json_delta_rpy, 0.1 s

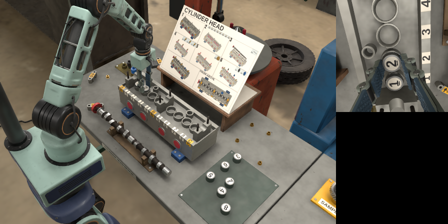R 490 173 157, 0 0 -100, -99 -17 0, 34. Base. Camera -175 -737 1120, 47 53 -71, 75 -66 0

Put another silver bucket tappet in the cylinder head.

{"arm": {"grip": 0.00}}
